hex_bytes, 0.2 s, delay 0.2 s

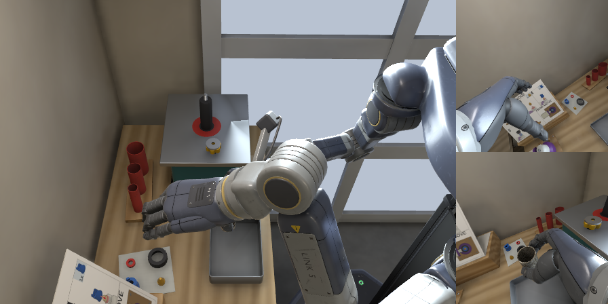R 8 947 606, -45 64 -63, -81 0 58, 35, tips 16 18 124, 24 68 125, 7 68 125, -10 43 56, -22 42 51. L -52 585 347, -10 99 13, 99 11 -11, 96, tips 15 12 123, 21 -106 124, 4 -106 125, -13 -107 122, -28 -104 102. Base. Camera 1163, 1 77 64, 100 -1 0

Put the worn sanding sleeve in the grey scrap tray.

6A379E93F8257FB7ECCB28008008008008008008008008008008008008008008008067FB802800800800000800800800800800800800800800800800800800800800800800800
